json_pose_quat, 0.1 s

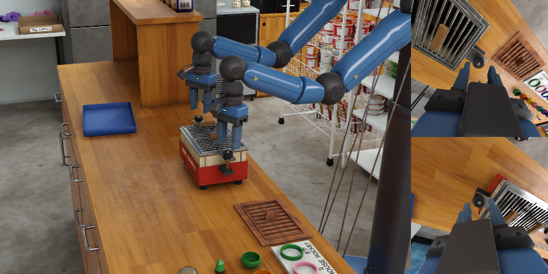R 667 -87 175, 3 0 -100, -61 79 -2, 42. L 672 214 174, 3 0 -100, -48 88 -2, 42. Base. Camera 1182 1601 839, -28 -87 -40, -95 30 0
{"right": {"position": [0.667, -0.087, 0.175], "rotation": [0.016, -0.322, 0.947, -0.004], "gripper": 0.042}, "left": {"position": [0.672, 0.214, 0.174], "rotation": [0.015, -0.250, 0.968, -0.004], "gripper": 0.042}, "base": [0.000, 0.000, 0.000]}

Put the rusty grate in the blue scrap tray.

{"right": {"position": [0.644, -0.095, 0.179], "rotation": [0.046, -0.354, 0.934, -0.011]}, "left": {"position": [0.665, 0.231, 0.179], "rotation": [0.037, -0.366, 0.930, -0.016]}}
